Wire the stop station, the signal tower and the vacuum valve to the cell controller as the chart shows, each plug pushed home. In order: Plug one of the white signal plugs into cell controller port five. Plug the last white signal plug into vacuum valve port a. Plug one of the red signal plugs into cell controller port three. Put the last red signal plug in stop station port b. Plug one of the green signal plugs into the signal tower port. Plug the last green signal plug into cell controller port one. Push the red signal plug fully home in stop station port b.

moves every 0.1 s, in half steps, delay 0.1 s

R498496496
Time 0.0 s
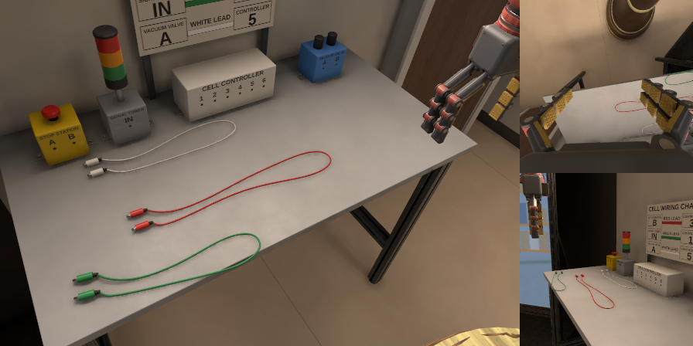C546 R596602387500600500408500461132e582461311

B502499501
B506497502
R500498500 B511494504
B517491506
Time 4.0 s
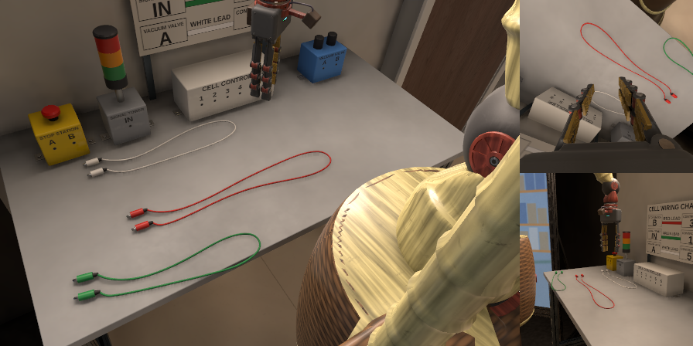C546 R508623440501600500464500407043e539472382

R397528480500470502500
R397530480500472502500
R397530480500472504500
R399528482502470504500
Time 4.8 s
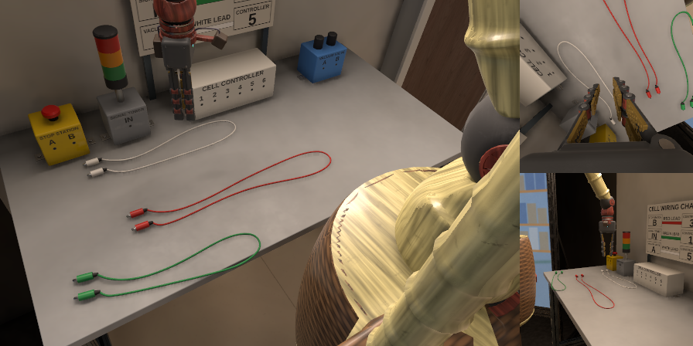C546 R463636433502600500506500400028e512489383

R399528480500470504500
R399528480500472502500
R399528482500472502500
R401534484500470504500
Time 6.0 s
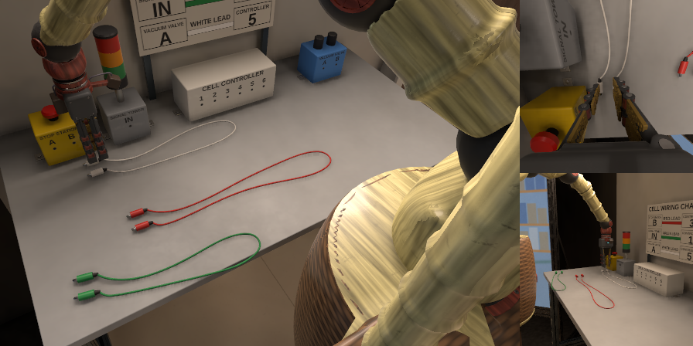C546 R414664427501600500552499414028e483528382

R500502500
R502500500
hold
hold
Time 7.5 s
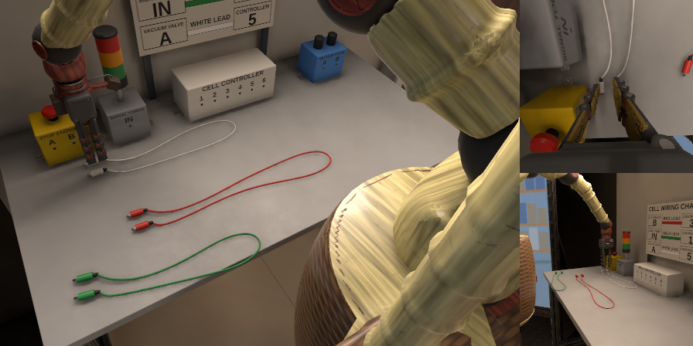C546 R414666428500600500551500414028e482531383

R499528506
R502520500
R504510498
hold
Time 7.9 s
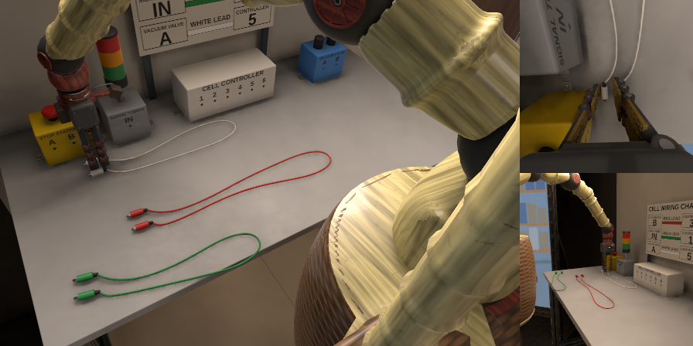C546 R413673429500600500551500414028e481536384

hold
R502496498500498500472
hold
hold
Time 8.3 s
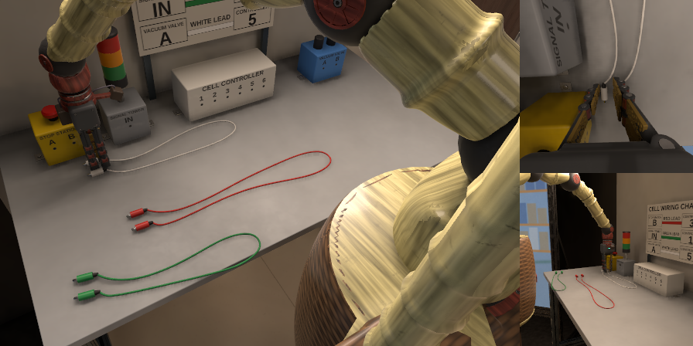C546 R413673429500600500552500415028e481536384

R504496500
hold
hold
hold
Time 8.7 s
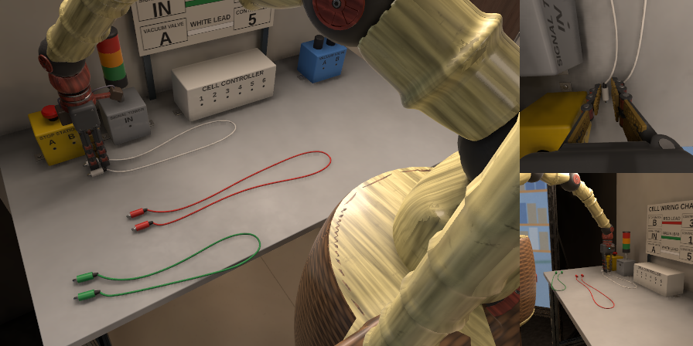C546 R413673429500600500552500415015e481536384

hold
hold
hold
R502494498
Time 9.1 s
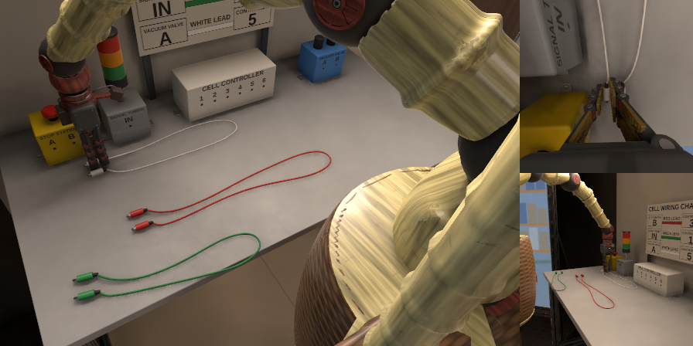C546 R413673429500600500552500415013e481536384

R502486498
R502474498
R504460498
R504454498
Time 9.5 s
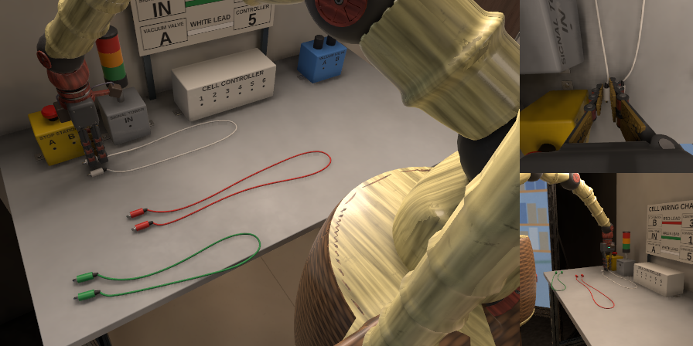C546 R413669429500600500552500415013e482532383

R504458498
R504466500
R502478500
R502484500
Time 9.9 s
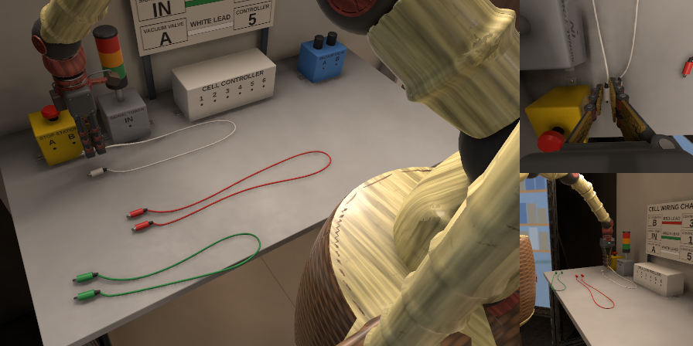C546 R413662429500600500552500415013e483528383

hold
R504494498
hold
hold
R526492505500502500500
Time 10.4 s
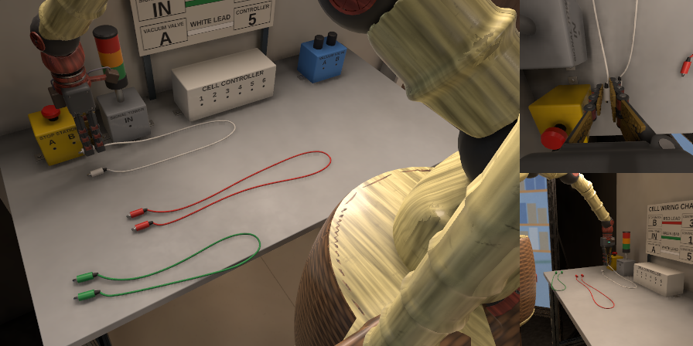C546 R413662429500600500552500415013e483527383

R551486511500506500500
R575482517500518502500
R586478521500530502500
R594480521500538500500
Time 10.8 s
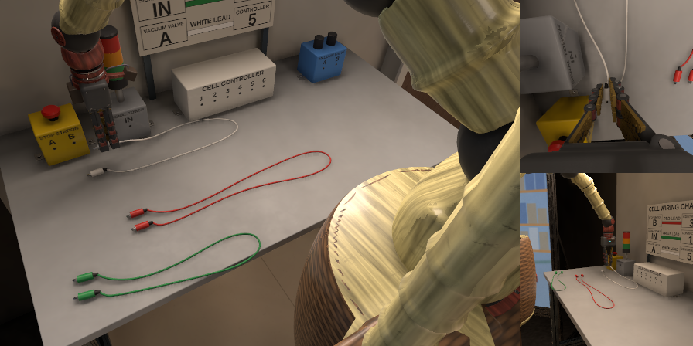C546 R427659432499600500541501409013e490518385

R592480523498538498500
R592484525498538498500
R592486529500538498500
R591488531500538498500
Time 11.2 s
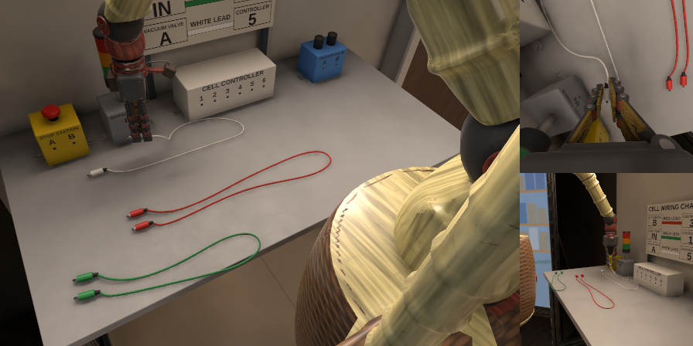C546 R446656438499600500514500401013e500509389

R589490533500536498500
R589492539500536498500
R588496541500538498500
R588498541500538500500
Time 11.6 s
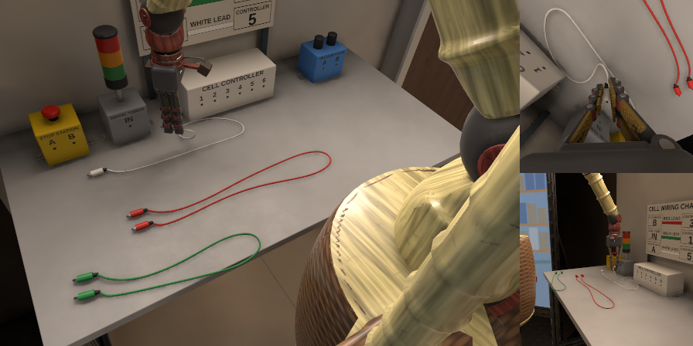C546 R464656446500600500487500401013e509505395

R586498541500538500500
R586496543500536498500
R588498543500536498500
R588500541500538498500
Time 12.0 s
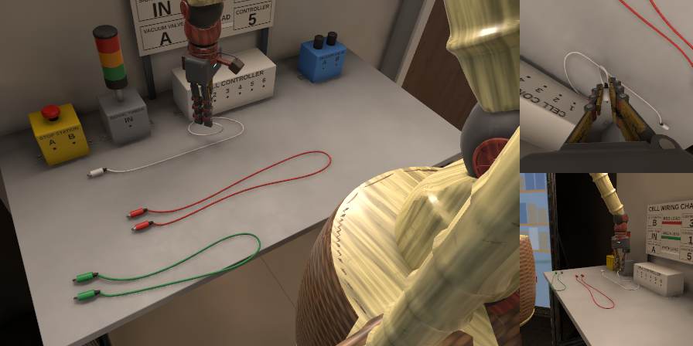C546 R482656455500600500460499408013e519503401

R586498543500538500500
R586496543502538500500
R586498543502538498500
R586498543500538498500
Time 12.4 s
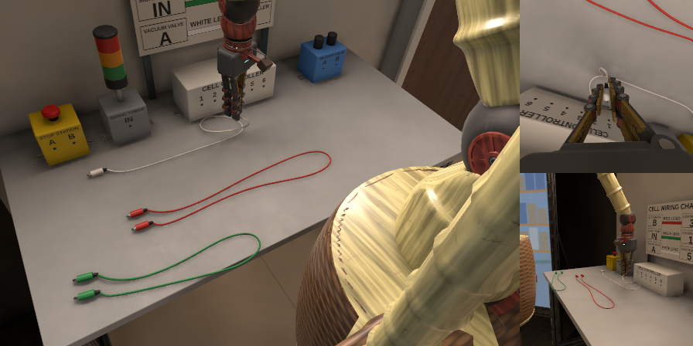C546 R500656463499600500436500423013e530503406

R582500546500536498500
R568506561500536500500
R549514571500536500500
R521520568500526498500
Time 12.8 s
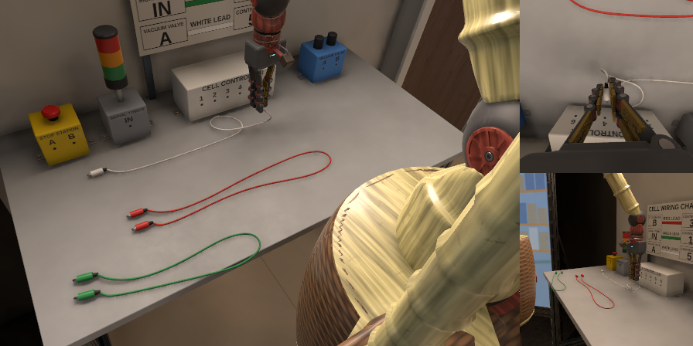C546 R515658476499600499418499443013e538507414

R496520558502514498500
R484512541504506498500
R486506521
R491498509
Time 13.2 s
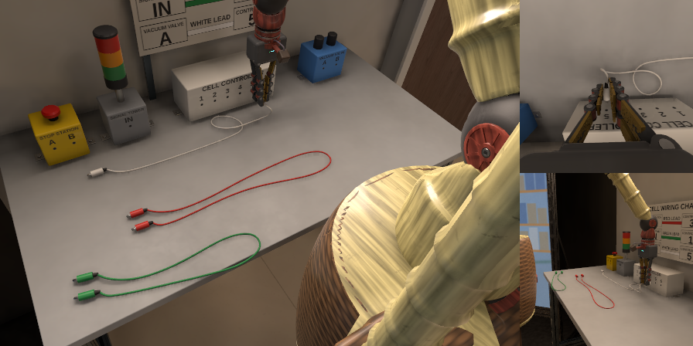C546 R513662486501600500414500448013e537515418

hold
R500496500500500502500
R500500500
hold
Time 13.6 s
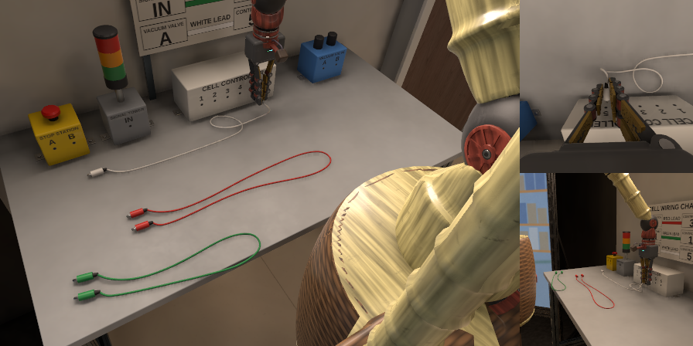C546 R513662486500600500414500448013e537515418

hold
hold
hold
hold
hold
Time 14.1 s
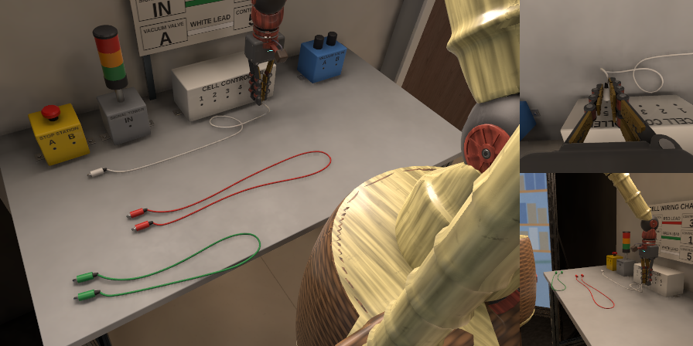C546 R513662486500600500414500448013e537516418

R498498496
hold
hold
hold
R499496506
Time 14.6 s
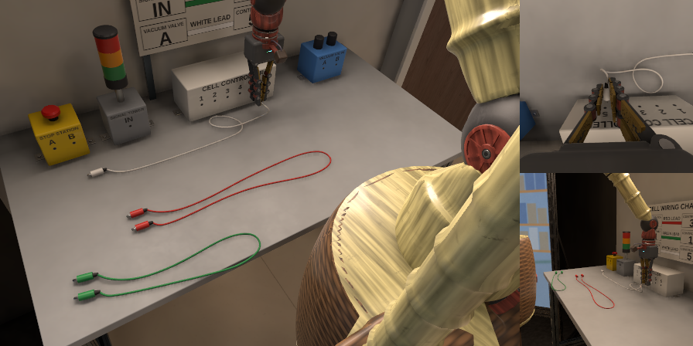C546 R512662486500600500414500448013e537516418

R499498514
R499498514
R497498512
R493494509
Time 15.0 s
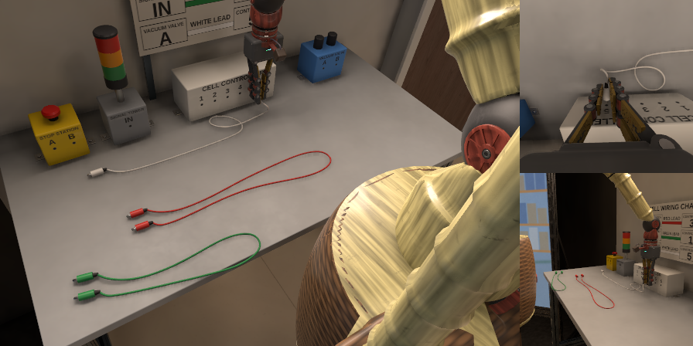C546 R512663489500600500414500448013e537518419

R493494507
R491492509
R489490513
R488488517
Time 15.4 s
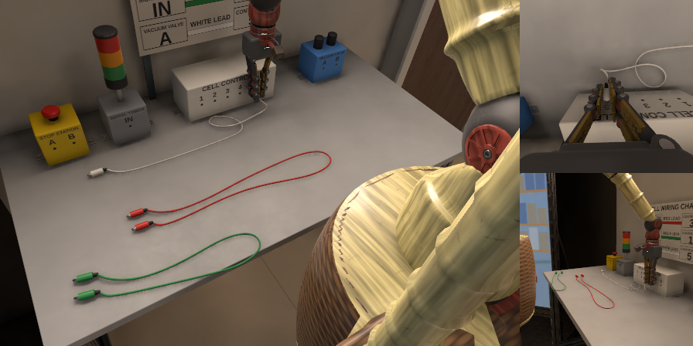C546 R511663491501600499414500449013e536520420

R486484519
R486484519
R491486513
R495492506
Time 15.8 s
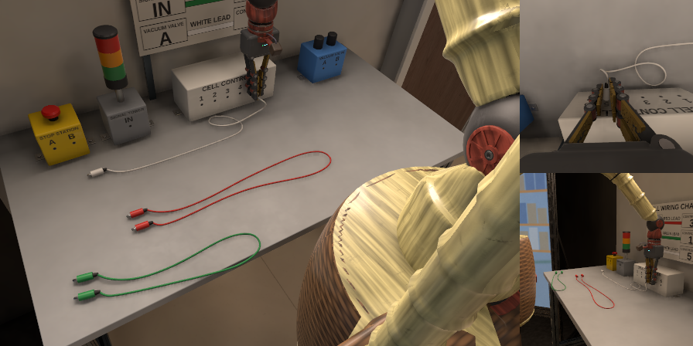C546 R510662492501600498414500449013e536521421

R498496500
R500498496
R503498492
R503498492
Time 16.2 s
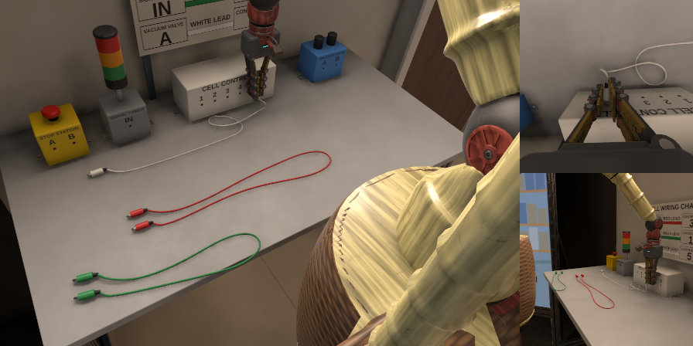C546 R510662492500600500414500449013e536519420

hold
hold
R503498492500500500515
hold
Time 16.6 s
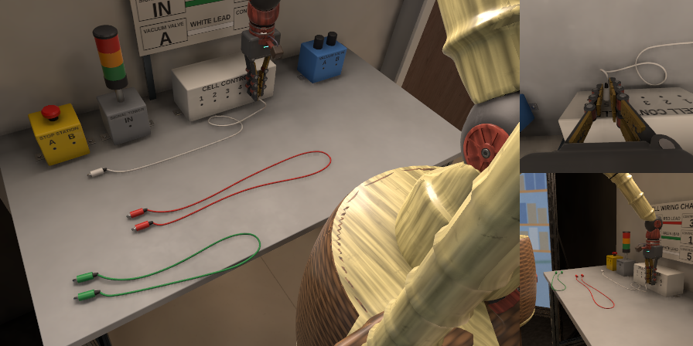C546 R510663492500600501414500449013e536519420

hold
hold
hold
hold
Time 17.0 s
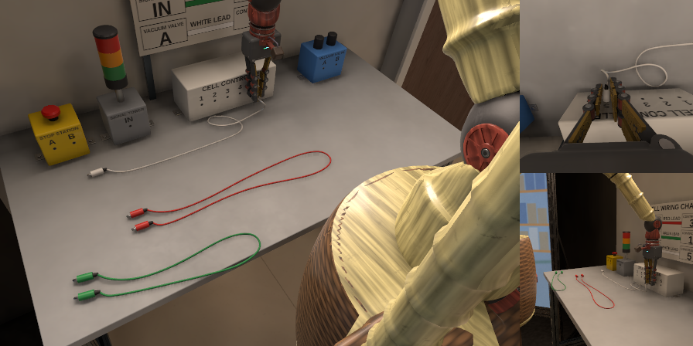C546 R511663491500600500414500449023e536519420

hold
hold
R503486494
R508464485
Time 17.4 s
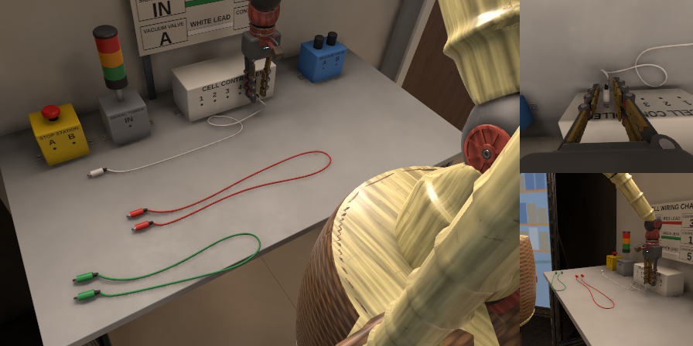C546 R511662491500600500414500449028e536518420

R509454465500494500500
R508466436500484500500
R486484422498474500500
R453494427498468498500
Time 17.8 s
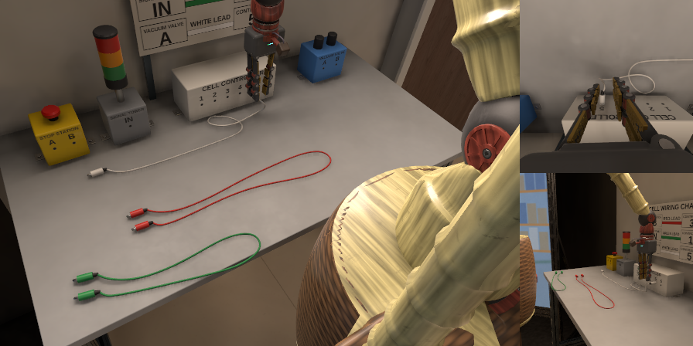C546 R511656480499600500420500440028e536508414

R426498438500464498500
R415500443500462500500
R415496445498462500500
R419496446498462500500
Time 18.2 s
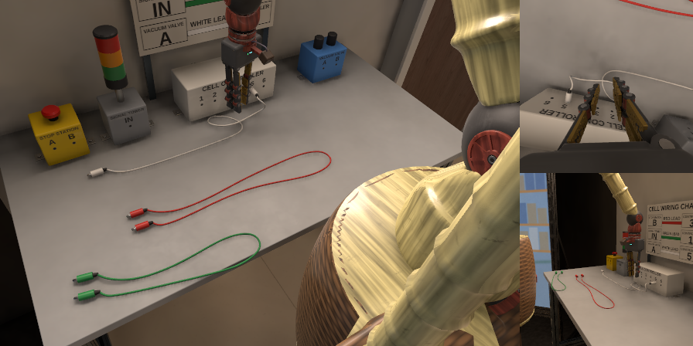C546 R494656468501600500439501421028e526506407

R421496446500462502500
R421496446500462502500
R419496446500464502500
R419496448500464502500
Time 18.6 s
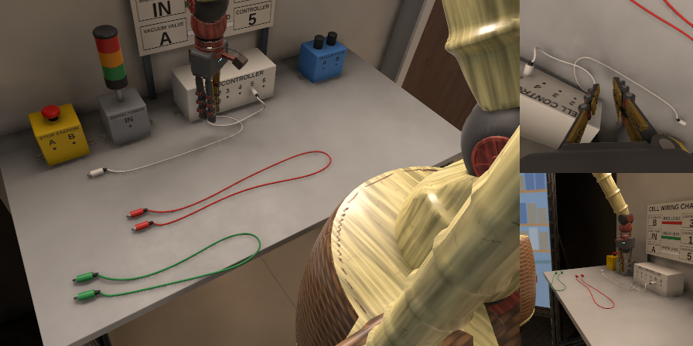C546 R476656457500600501463501407028e516506401

R421498448498462500500
R421496448498462500500
R419496448500464502500
R419494448500464502500
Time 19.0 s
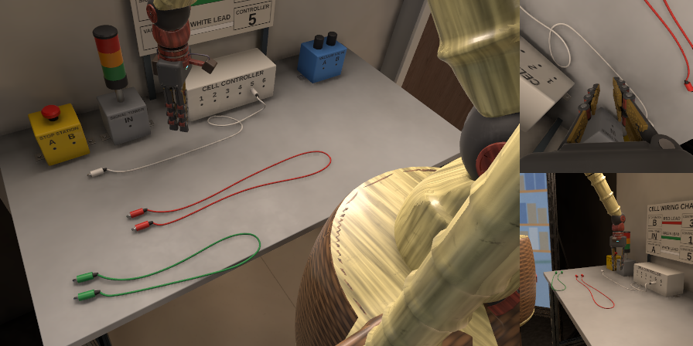C546 R458656446501600500490500401028e506508394

R421496446500462502500
R421498448500462502500
R421498448500464502500
R421500448498464502500
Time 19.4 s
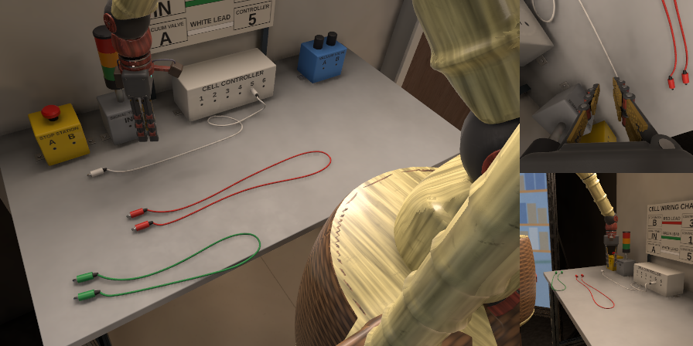C546 R441656435501600500517500401028e497511387

R421506448500462502500
R422516450500462502500
R432524453500466502500
R445530462500472502500
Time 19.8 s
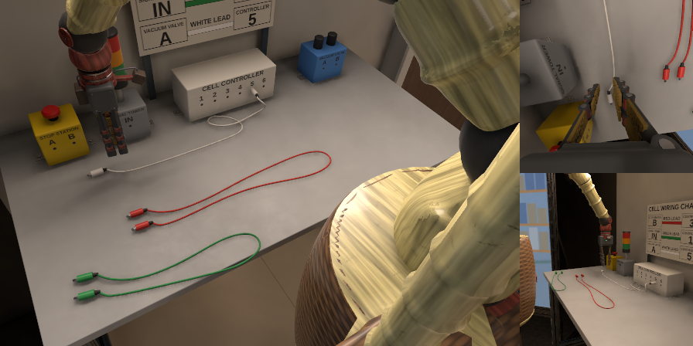C546 R424660425501600500543500410028e488518381

R462526474500480502500
R479520484500488502500
R489508491
R499502494
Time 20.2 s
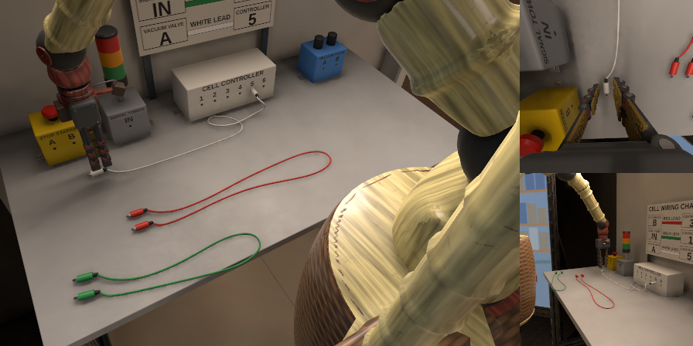C546 R418665421500600500552500414028e484524379

R500498498
hold
hold
hold
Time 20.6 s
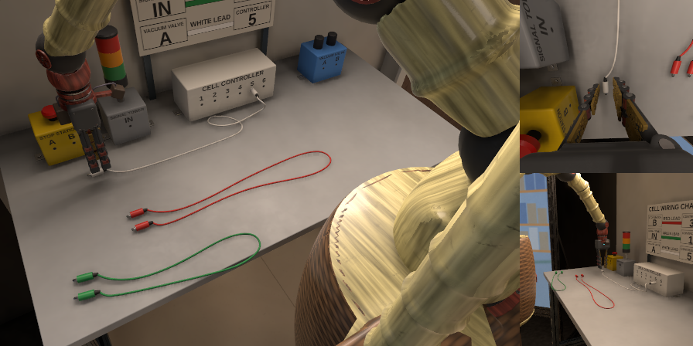C546 R417665421500600500552500414028e483524379

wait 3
R504494500
hold
R504494500
R504496500
hold
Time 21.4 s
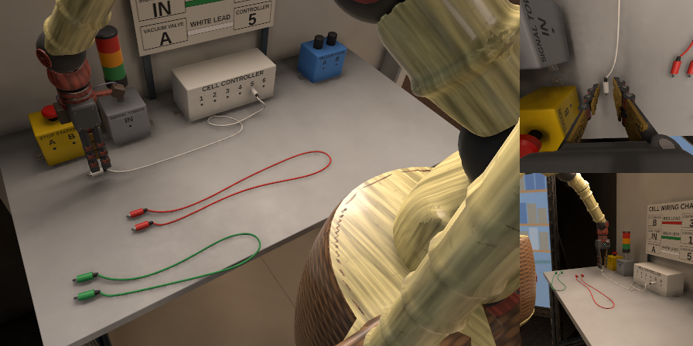C546 R417665421500600500552500414028e484524379

R504498498
R504508500
R504520502500498500500
R504528502
R504528500
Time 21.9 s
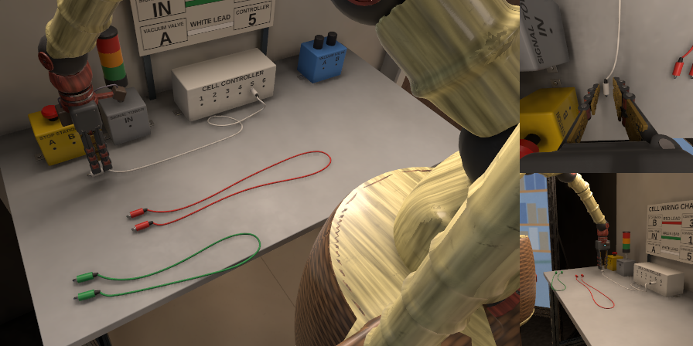C546 R418669422500600500552500415028e483528380

R504520498
R504512498
hold
hold
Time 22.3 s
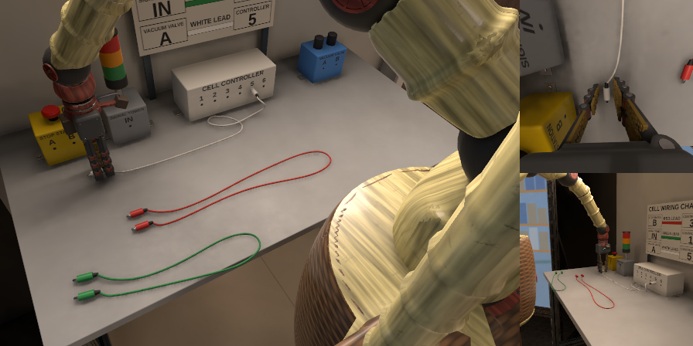C546 R418673422500600500552500415028e482530381

R502496498500500500472
hold
hold
hold
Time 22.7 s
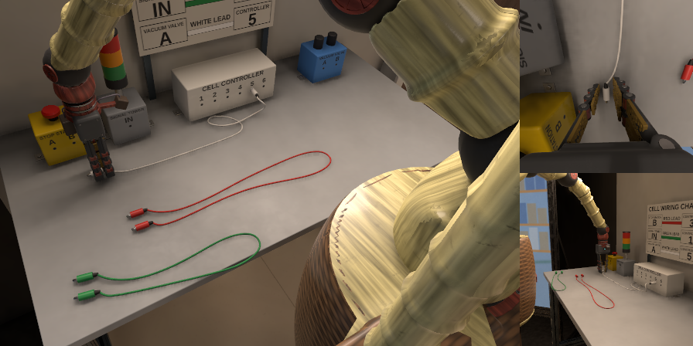C546 R418673422500600500552500415028e482530380

hold
hold
hold
hold
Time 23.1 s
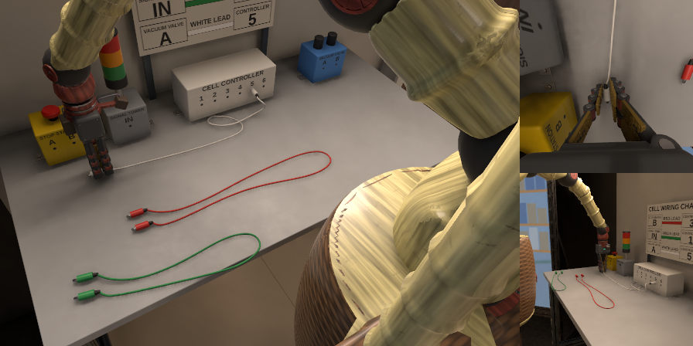C546 R418673422500600500552500415014e482530380

R502496500
hold
hold
R504486498
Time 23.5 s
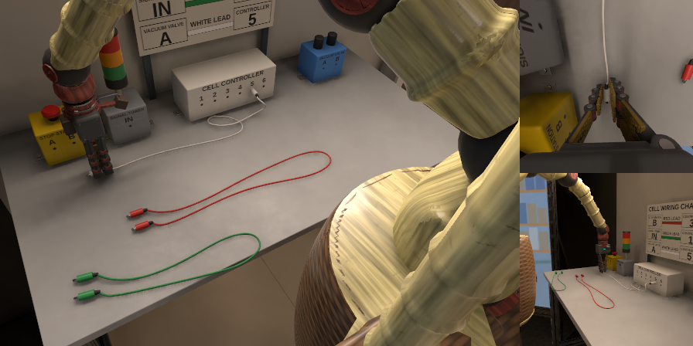C546 R418673422500600500552500415013e482531381

R504476498
R502460500
R504454498
R502456498
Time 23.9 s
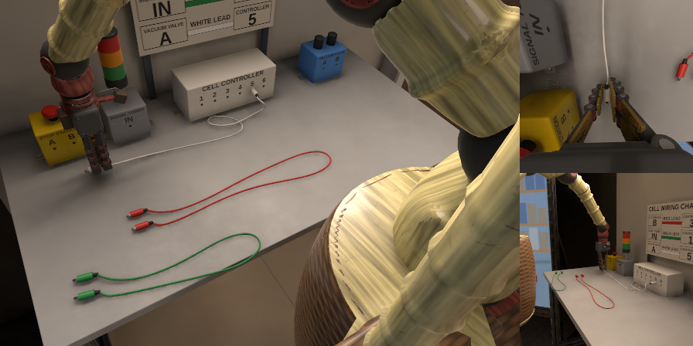C546 R418667422500600500552500415013e484525380

R504466498
R502478498
R502484500
hold
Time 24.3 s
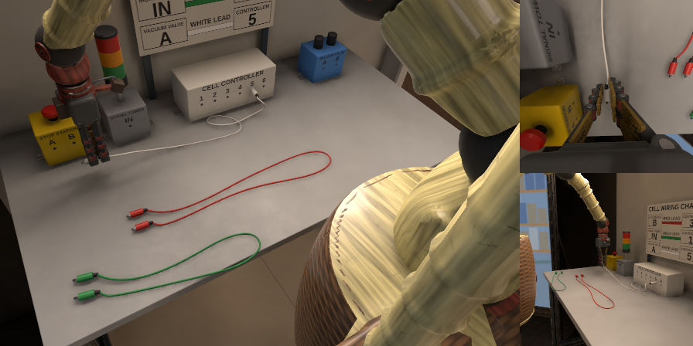C546 R418662422500600500552500415013e484522379

hold
hold
R525494510500506500500
R550490525500514500500
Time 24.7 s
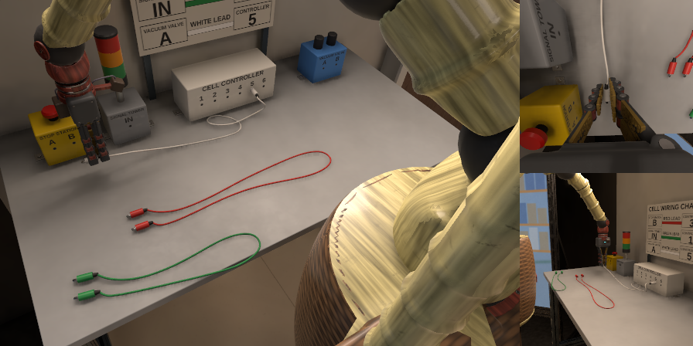C546 R419662422501600500551500414013e485521380

R575486539500520502500
R592482547500524502500
R599482552500526500500
R597484552500528500500
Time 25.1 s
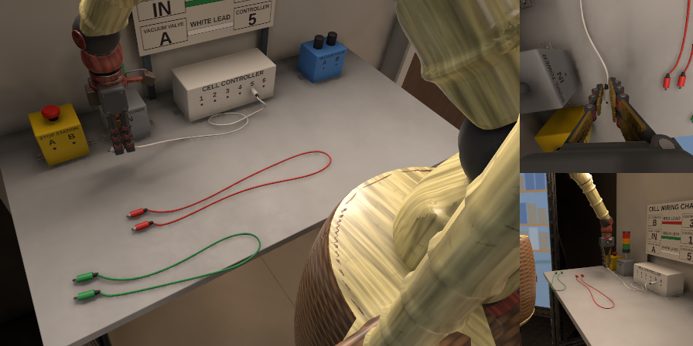C546 R437659432499600500536500407013e495513386

R595486552500528498500
R598486550500526498500
R597484552500526500500
R599486552500526500500
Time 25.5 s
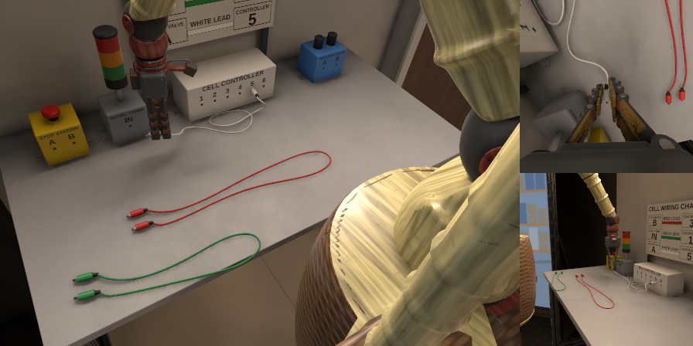C546 R457657443498600500517500401013e506508393

R599490552500528500500
R599492552500528500500
R597494552500526500500
R599496552500526498500
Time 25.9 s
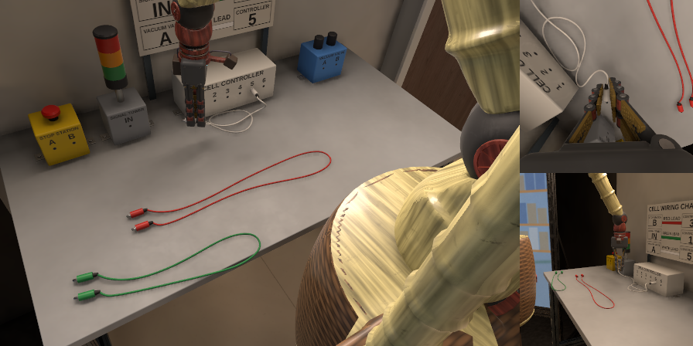C546 R477656454498600500497500400013e518504400

R599498552500528498500
R597496552500528500500
R597498552500526500500
R599498552502526500500
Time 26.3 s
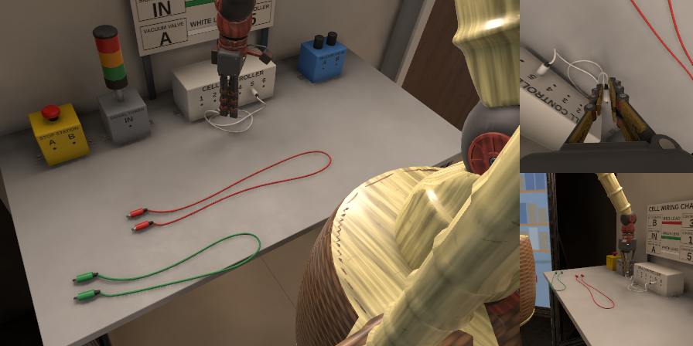C546 R498656465497600500477499403013e529504406

R599498552502528498500
R597498552502528498500
R597498552500526500500
R597498552500526500500
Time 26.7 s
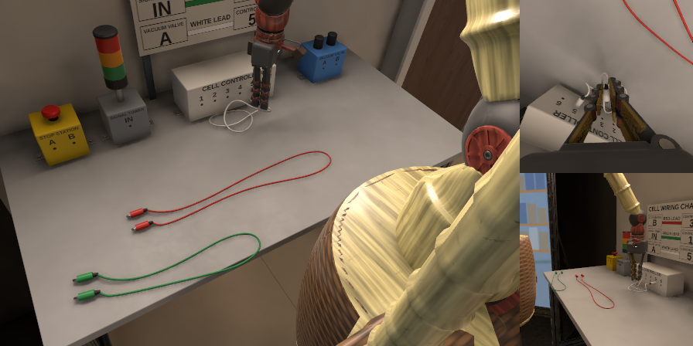C546 R518656476497600501458499409013e541505413

R597498552502526500500
R597498552502528498500
R598498550502528498500
R595496552502526498500
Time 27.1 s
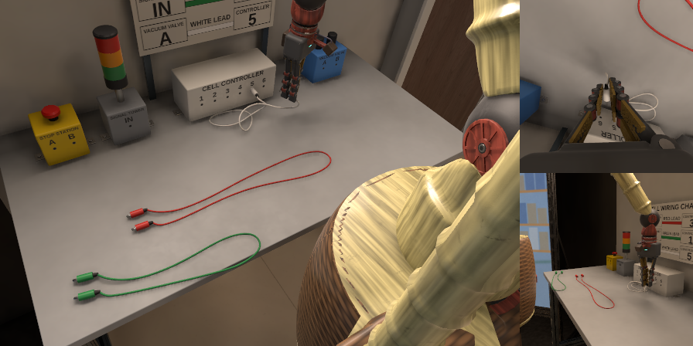C546 R539657487497600501441499419013e554508418

R596498550502526500500
R595498552502528500500
R596498550500528500500
R591496553502526498500
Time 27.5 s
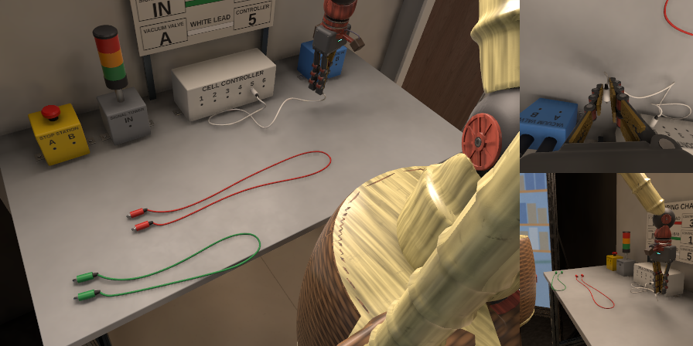C546 R560657499497600502426499433013e566513423

R578504564502526498500
R559512576502526498500
R527518575502520498500
R496520564502512498500
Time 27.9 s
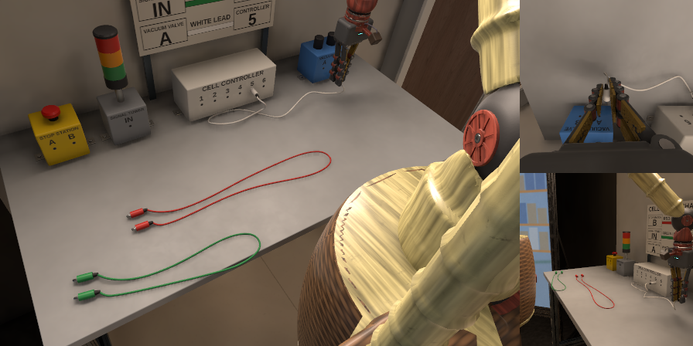C546 R573660514498600502415499447013e573525429

R482514542
R484506523
R489498509
R496496502
